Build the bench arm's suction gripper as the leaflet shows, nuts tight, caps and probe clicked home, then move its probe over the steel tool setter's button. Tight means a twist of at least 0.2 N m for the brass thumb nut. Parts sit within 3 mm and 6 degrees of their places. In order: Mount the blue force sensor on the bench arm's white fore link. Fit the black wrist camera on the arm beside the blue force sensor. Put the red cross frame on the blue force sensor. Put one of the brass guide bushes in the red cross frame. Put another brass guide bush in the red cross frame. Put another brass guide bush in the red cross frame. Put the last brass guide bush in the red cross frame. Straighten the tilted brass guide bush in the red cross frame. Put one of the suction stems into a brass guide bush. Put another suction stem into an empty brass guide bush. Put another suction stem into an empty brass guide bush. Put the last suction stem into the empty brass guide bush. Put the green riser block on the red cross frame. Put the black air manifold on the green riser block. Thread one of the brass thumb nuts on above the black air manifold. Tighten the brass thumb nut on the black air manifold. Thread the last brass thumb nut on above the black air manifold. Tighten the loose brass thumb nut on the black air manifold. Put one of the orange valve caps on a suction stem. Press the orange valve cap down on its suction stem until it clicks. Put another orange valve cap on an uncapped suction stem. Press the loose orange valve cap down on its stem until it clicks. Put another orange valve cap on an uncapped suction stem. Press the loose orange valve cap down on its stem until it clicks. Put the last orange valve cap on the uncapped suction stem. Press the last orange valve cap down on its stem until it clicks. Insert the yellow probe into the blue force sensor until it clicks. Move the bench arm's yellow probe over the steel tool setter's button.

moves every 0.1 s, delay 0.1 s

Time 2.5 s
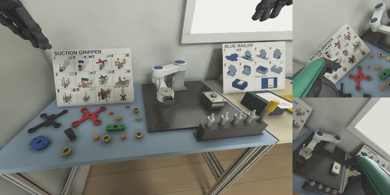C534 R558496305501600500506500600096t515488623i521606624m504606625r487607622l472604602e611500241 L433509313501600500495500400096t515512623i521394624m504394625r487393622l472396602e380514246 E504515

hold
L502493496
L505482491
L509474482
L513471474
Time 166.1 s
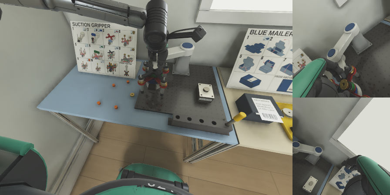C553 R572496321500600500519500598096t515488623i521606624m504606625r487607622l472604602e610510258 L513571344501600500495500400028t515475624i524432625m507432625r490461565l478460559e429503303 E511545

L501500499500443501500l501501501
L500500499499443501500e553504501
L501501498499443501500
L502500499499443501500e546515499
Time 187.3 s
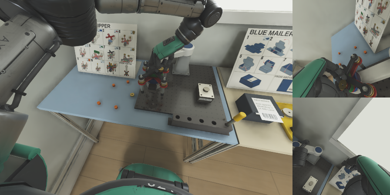C553 R572496321500600500519500598096t515488623i521606624m504606625r487607622l472604602e610510258 L514573344500600500600500493020t515471624i524437626m506436626r490460566l478461560e466509304 E511545

L500500500499539500500t501483495i499508497m500508497
L499500500499548500500t501486496m500506498r500500497
L499500499500553500500t501485495m500507497r500500497l501500497
L498500500500554500500t501483495i498509497
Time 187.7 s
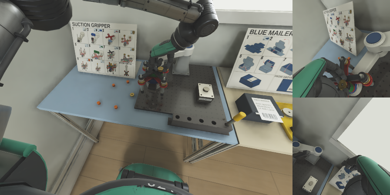C553 R572496321500600500519500598096t515488623i521606624m504606625r487607622l472604602e610510258 L513573344500600500575500434017t516470624i524438625m506437625r490460562l479461556e454503305 E511545

L498500500500554500500r500500497e453491498
L498500500500554499500t499483494r500500497l500500498
L498500500500554499500l500500498e449500494
L498500500500554500500
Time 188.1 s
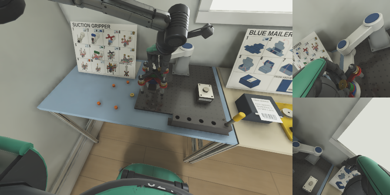C553 R572496321500600500519500598096t515488623i521606624m504606625r487607622l472604602e610510258 L513573344500600500505500400017t517469624i524437625m506437625r491460559l479461553e433501304 E511545

L498500500500554500500r499499498l500499499
L498500501499553499500e459516493
L498500501499548499500
L499500501500544499500t499485495r500499499l500499499
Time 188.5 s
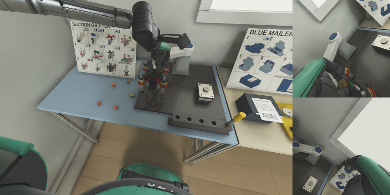C553 R572496321500600500519500598096t515488623i521606624m504606625r487607622l472604602e610510258 L513573344499600501435500424017t516469624i524437626m506437625r490459557l479460552e418507301 E511545

L499500501500541499500
L499500502499540499500e494522505
L499500502498540499500m500508497r500499499l500499499
L499500502499543500500
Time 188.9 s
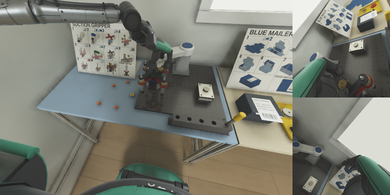C553 R572496321500600500519500598096t515488623i521606624m504606625r487607622l472604602e610510258 L513573344500600501403500474017t516469624i524437625m506437625r490458556l478459551e415516303 E511545

L500500502499548500500e522524514
L500499502498552500500
L501499501498554499500
L501499501499554499500e552512514
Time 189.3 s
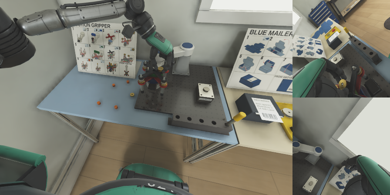C553 R572496321500600500519500598096t515488623i521606624m504606625r487607622l472604602e610510258 L513573345500600501411500546017t516469624i524437625m507437625r490458556l478458551e427526309 E511545

L501499501499554500500
L501499500499551501500
L502499500499546501500e559500500
L501499500499532501500
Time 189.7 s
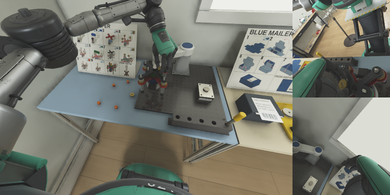C553 R572496321500600500519500598096t515488623i521606624m504606625r487607622l472604602e610510258 L513573345501600501458500591017t516469624i524437625m507437625r490458556l478458551e444528311 E511545

L501499500499515501500
hold
hold
Lt498485495r500499500
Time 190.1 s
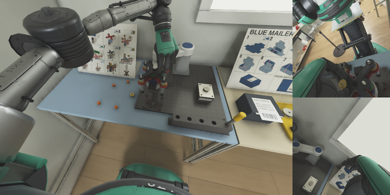C553 R572496321500600500519500598096t515488623i521606624m504606625r487607622l472604602e610510258 L513573345501600500478501597017t516469624i524437626m507437625r490458556l478458551e455527310 E511545

L500498500500498500500t499493498i499505499m500503499
L500498500500496500500t500501500i500499500m500499500r500501500
L500497500500487500500r500501500
L500497500500476500500t500502500i500499500m500499500
L499498500500462500500t500502500i500498500m500498500e454498500
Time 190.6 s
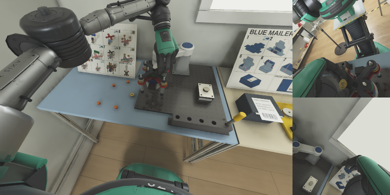C553 R572496321500600500519500598096t515488623i521606624m504606625r487607622l472604602e610510258 L513573345501600500465500594021t516471624i524435626m507435625r490458556l478458551e449527311 E511545

L498499499500451500500t500503500i500498500m500497500
L498498499499445500500i500498500e439493491
L498499499499444499500t500501500i500498500r500500501l500500501
L499499499500444499500r500500503l501502503e451485484
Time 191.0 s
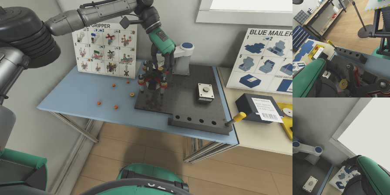C553 R572496321500600500519500598096t515488623i521606624m504606625r487607622l472604602e610510258 L513572345500600500413499549026t516473624i524432626m507432625r490458556l478458551e426525308 E511545

L500500498500445499500t499501500r500501503l501502505e461475482
L500500498500449499500r500501507l500501503e475466484
L500500499500455499500l500501505
L500500499500458499500
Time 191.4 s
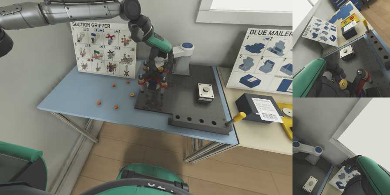C553 R572496321500600500519500598096t515488623i521606624m504606625r487607622l472604602e610510258 L513572345500600500401500483027t516474624i524431626m507432625r490459560l479460555e416516303 E511545

L499500499500460500500r500500502l501501504
L499500499500460501500r500500502e510478496
L500500500501457501500e512496504
L501500500501450501500
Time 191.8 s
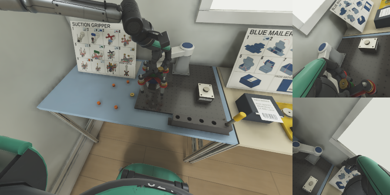C553 R572496321500600500519500598096t515488623i521606624m504606625r487607622l472604602e610510258 L512572344500600500433500426028t515474624i524431626m507432625r490459565l479461559e418505300 E511545

L501500500500445501500
L501499501501444501500
L501500500501444501500
L501500499500444501500e555496506
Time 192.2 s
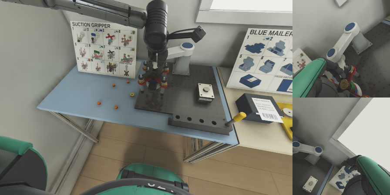C553 R572496321500600500519500598096t515488623i521606624m504606625r487607622l472604602e610510258 L513572344501600500505500400028t515474624i524431626m507432625r490459566l479461559e434502304 E511545

L501499499500444501500
L501499500500444502500e551507502
L501501499499444502500e550511500
L501502499499444501500
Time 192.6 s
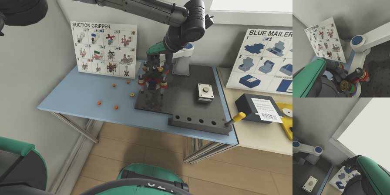C553 R572496321500600500520500598096t515488623i521606624m504606625r487607622l472604602e610510259 L513572345501600501576500434028t515474624i524431626m507432625r490459566l479461559e455504305 E511545

L501501499499447501500e537517498
L501502499499453501500
L501501499500467500500
L500502499500484500500e507513502
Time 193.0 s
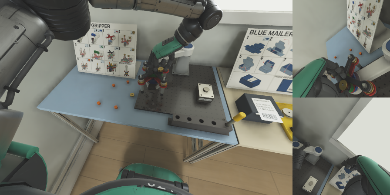C553 R572496321500600500519500598096t515488623i521606624m504606625r487607622l472604602e610510258 L514573344500600500600500501028t515474624i524431626m507432625r490459566l479461559e468511305 E511545

hold
hold
hold
L500499500500502500500t500497501i500507500m500505500
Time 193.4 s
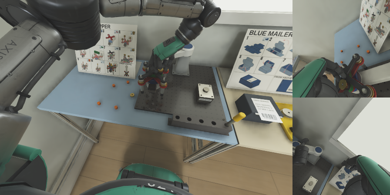C553 R572496322500600500519500598096t515488623i521606624m504606625r487607622l472604602e610510258 L514574344500600500600500509028t515474624i524431626m507432625r490459566l479461559e468513305 E511545

L500499500500504500500
L499500500500506500500t500496500i500507499m500505500
L500500499500509500500t500495500i499503499m499500500e497492499
L500500500500517500500t500498499i499503499m500501499e494484496
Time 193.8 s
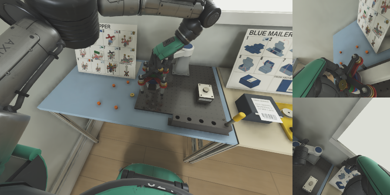C553 R572496322500600500519500598096t515488623i521606624m504606625r487607622l472604602e610510258 L513573345500600500600500504021t516472625i524437626m507436626r490459566l479461559e467512305 E511545

L500500500500527500500t500492498i499506499m500504499r500500499l500499499
L499500500499541500500t500486495i499510497m500508497r500500497l500500498
L499500499499553500500t500481494i498511497m499509497l501500497
L499500499500559500500i498510497r500500497l501500497
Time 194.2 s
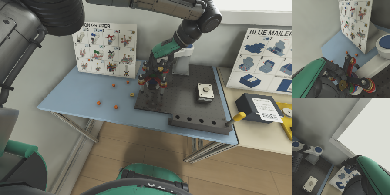C553 R572496321500600500519500598096t515488623i521606624m504606625r487607622l472604602e610510258 L513573345500600500594500465018t516471624i524438626m507437625r490459565l479461558e461505304 E511545

L499500499500560499500t500481494r500500497
L498500499500560499500l500500498e446493497
L498501499500560500500r500500497l500500498
L497501499499560500500e444505493
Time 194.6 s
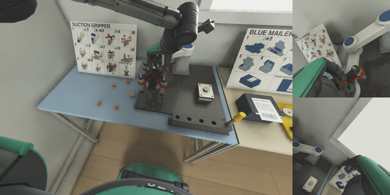C553 R572496321500600500519500598096t515488623i521606624m504606625r487607622l472604602e610510258 L513573345500600500534500406017t517470624i524439626m506438625r491459561l479461555e441500304 E511545

L497500500499559500500t499482495r499500497l500499498
L497500500500554499500
L498500500500548499500e466516494
L498501501499544499500t498483494i498511496m500509496r500499498l500499498
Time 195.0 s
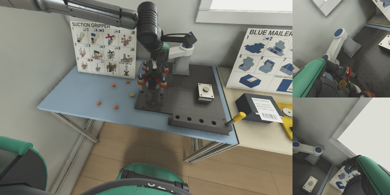C553 R572496321500600500519500598096t515488623i521606624m504606625r487607622l472604602e610510258 L513573344500600501445500416016t517469624i524438626m506437625r490460558l479460553e418506301 E511545

L498501501499543499500
L499500502500542499500e490533505
L499500502500542499500r500498499l500499499
L498500502499544499500
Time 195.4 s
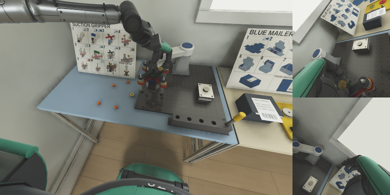C553 R572496321500600500519500598096t515488623i521606624m504606625r487607622l472604602e610510258 L513573344500600501406500465017t516470624i524439626m506437625r490459556l478459551e414518303 E511545

L499500502499546500500
L500500502499551500500
L501500502499556500500e545517516
L501500502498559500500
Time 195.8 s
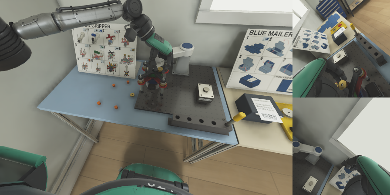C553 R572496321500600500520500598096t515488623i521606624m504606625r487607622l472604602e610510258 L513573345500600501403499524017t516470624i524439626m506438625r490457556l478458550e421526307 E511545

L501499502499560500500
L502499501499554500500t497483495m500508497e564500505
L502499501499546500500
L501499500499529501500
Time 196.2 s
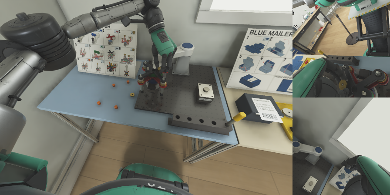C553 R572496321500600500519500598096t515488623i521606624m504606625r487607622l472604602e610510258 L513573345501600501460500591017t517470624i524438626m506438625r490457556l478458550e450528311 E511545

L501499500499512501500
hold
hold
hold
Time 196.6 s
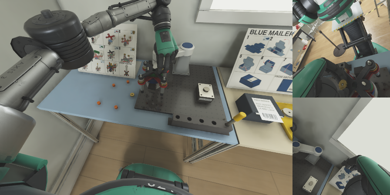C553 R572496321500600500519500598096t515488623i521606624m504606625r487607622l472604602e610510258 L513573345501600500477500597017t516469624i524438626m506437625r490457556l478458550e455528311 E511545

L501499500500499500500t497485495i499510497m500508497
L501498500500496500500t498493498i499504499m500504499
L501498500499487500500t500501500i499500500m500499500
L500497500499476500500i499499500e474499502
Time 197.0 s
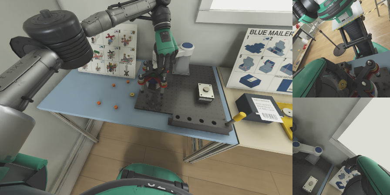C553 R572496321500600500519500598096t515488623i521606624m504606625r487607622l472604602e610510258 L513573345501600500473500596018t516470624i524438626m506437626r490457556l478458550e452528311 E511545

L500497501500461500500t500502500i500498500m500499500
L499497500500450500500t500502500i500498500m500498500e442497497
L498499500499444500500t500504500i500497500m500496500
L498499499499443499500t500503500i500496499r500502504l500501503e443492487
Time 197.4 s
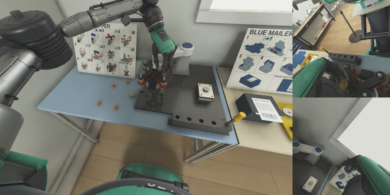C553 R572496321500600500519500598096t515488623i521606624m504606625r487607622l472604602e610510258 L513572345500600501424499566023t515472624i524434626m506435626r490457556l478458550e431527310 E511545

L499499499500444499500i500497499
L499499499500446499500i500499500r500502507l501502506e461479483
L500500499499449499500l501501503e474473485
L500499499500453499500i500501500r500500504l501502503
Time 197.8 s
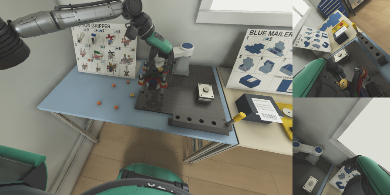C553 R572496321500600500519500598096t515488623i521606624m504606625r487607622l472604602e610510258 L513572345499600501400500492029t515475624i524431626m506432626r490459561l478460555e415519304 E511545

L500500499500456499500r500500502l501501503e497468490
L500499499500458499500r500500502l500500503
L500499499500459500500r500500502l500500502e514469495
L500500500500455501500
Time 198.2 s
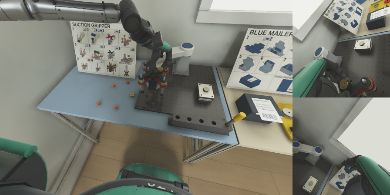C553 R572496321500600500519500598096t515488623i521606624m504606625r487607622l472604602e610510258 L513572345501600500419500441028t515475624i524432625m506432626r490460564l479461558e415510301 E511545

L500500501500450501500l500500501e533474501
L500500501501447501500
L500500500501445501500
L501499500501444501500e553490505
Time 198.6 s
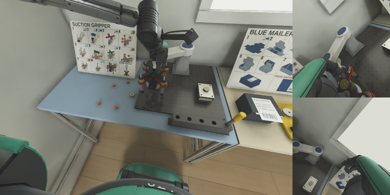C553 R572496321500600500519500598096t515488623i521606624m504606625r487607622l472604602e610510258 L513572344501600500485500401028t515475624i524432625m506432626r490459566l478461560e431498301 E511545

L501499500500444501500
L502499500500443501500e554504504
L502501499499443501500
L502502499499447501500e545515502
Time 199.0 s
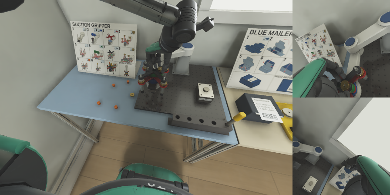C553 R572496321500600500519500598096t515488623i521606624m504606625r487607622l472604602e610510258 L513572345501600501562500422028t515475624i524432625m506432626r490459566l478461560e452499303 E511545

L501503499499453501500
L501502499499466501500
L500500499499484501500
hold
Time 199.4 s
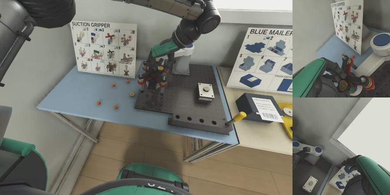C553 R572495321500600500519500598096t515488623i521606624m504606625r487607622l472604602e610509258 L513573344500600500594500467028t515475624i524432625m506432626r490459566l478461560e462504303 E511545

L500500499500500500500
L500500499
hold
Lt500494500i500506500m500506500
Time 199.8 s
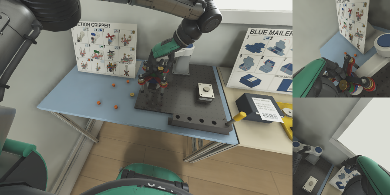C553 R572495321500600500519500598096t515488623i521606624m504606625r487607622l472604602e610509258 L513573344500600500595500470028t515475624i524432625m506432626r490459566l478461560e463504304 E511545

L501500500500502500500t500489500i500510500
L501500500500503500500t500495500i500505500m500506500
L501500499500504500500t500501500i500501500
L500500500500507500500t501488496i498507498m500507497r500500499l501500499
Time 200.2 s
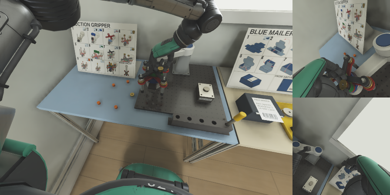C553 R572495321500600500519500598096t515488623i521606624m504606625r487607622l472604602e610509258 L514573344500600500594500467020t515471625i524436626m506437626r490459566l478461560e463504304 E511545

L500500500500511500500t502475491i498513495m500512494r500500497l501500497
L500500500500515500500t503466486i497518493m500515492e490491498
L500500500500518500500t503468486r500500497l501500497
L500500500500520500500t503468486r500500497l501500497
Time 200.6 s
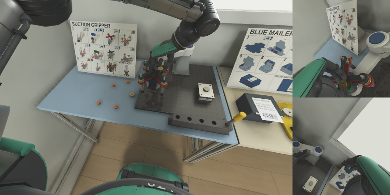C553 R572496321500600500519500598096t515488623i521606624m504606625r487607622l472604602e610510258 L513573344500600500585500448016t516469624i524438625m507438625r490460563l479461557e459502303 E511545

L500500500500519500500
L500500500500518500500r500500497l500500498
L500500500500517499500r500500497l500500498
L500500500500517499500
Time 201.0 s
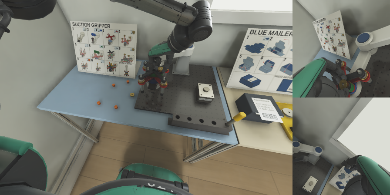C553 R572496321500600500519500598096t515488623i521606624m504606625r487607622l472604602e610510258 L513573344500600500569500427016t516469624i524438625m507438625r490460559l479461554e453499303 E511545

L500500500500517500500e484501502
L500500500500513500500r499499498l500499499e486506504
hold
hold
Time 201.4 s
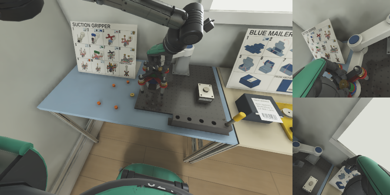C553 R572496321500600500519500598096t515488623i521606624m504606625r487607622l472604602e610510258 L513573344500600501555500416016t516469624i524438625m507438625r490459557l479460552e448501304 E511545

Lr500499499l500499499
hold
L500500500500502500500
L500500500500505500500r500498499l500499499
L500500500499508500500
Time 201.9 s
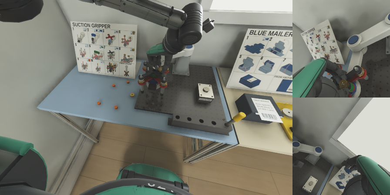C553 R572496321500600500519500598096t515488623i521606624m504606625r487607622l472604602e610510258 L513573344500600501553501415016t516469624i524438625m507438625r490458556l478459551e447501304 E511545

L500500500499510500500
L500500500500511500500
L500500500500512500500
L500500500500513500500
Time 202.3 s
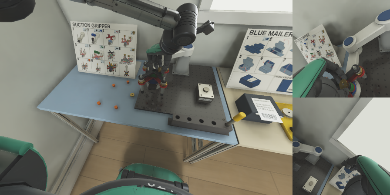C553 R572496321500600500519500598096t515488623i521606624m504606625r487607622l472604602e610510258 L513573344500600500541500409016t516469624i524437625m507438625r490457556l478458550e444501304 E511545

L500500500500512500500
L500500500500512500500
L500500500500512500500
L500500500500512500500e488499498
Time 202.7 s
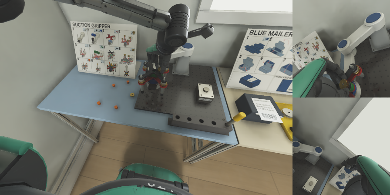C553 R572496321500600500519500598096t515488623i521606624m504606625r487607622l472604602e610510258 L513573344500600501521501402016t517469624i524437625m507438625r490457556l478458550e438501304 E511545

L500500500500512500500
L500500500500512500500t500468486m499514494
L500500500499512500500
L500500500499512500500
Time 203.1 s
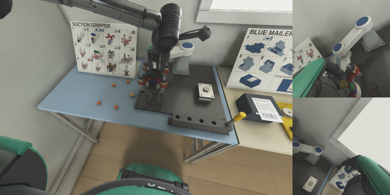C553 R572496321500600500519500598096t515488623i521606624m504606625r487607622l472604602e610510258 L513573344500600501506501400016t517469624i524437625m507438625r490457556l478458550e435501303 E511545

L500500500500513499500
L500500500500513499500e489499497
L500500500500512500500
L500500500500512500500
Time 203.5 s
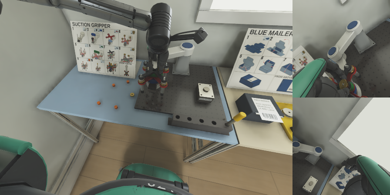C553 R572496321500600500519500598096t515488623i521606624m504606625r487607622l472604602e610510258 L513573345500600501486500401016t517469624i524437625m507438625r490457556l478458550e429501302 E511545

L500500500500512500500
L500500500500512500500
L500500500500512500500
L500500500500512500500
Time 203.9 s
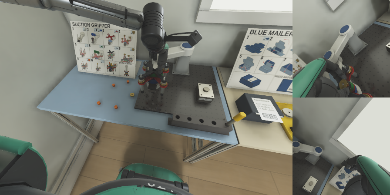C553 R572496321500600500519500598096t515488623i521606624m504606625r487607622l472604602e610510258 L513573345500600501472500404016t518469624i524437625m507439625r490457556l478458550e426502302 E511545

L500500499500513500500t498469486m499513494
L500500499500513499500
L500500500500512499500
L500500500500512500500
